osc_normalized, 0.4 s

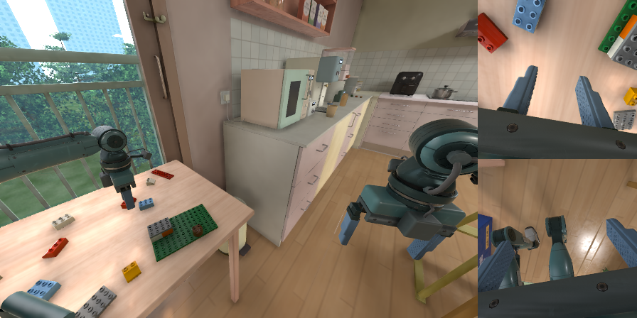R 366 -198 168, 0 0 -100, 0 -100 0, 110. L 406 456 98, -7 5 -100, -53 -85 -1, 46. Base. Head 14 29. Camera 118 21 463, 85 20 -49, 23 -97 0

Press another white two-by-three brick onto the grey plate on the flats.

[0.000, 0.000, 0.000, 0.000, 0.000, 0.000, -1.00, -0.053, 0.568, 0.000, 0.060, 0.085, 0.205, 0.16, 0.000, 0.000, 0.000, 0.000, 0.000]
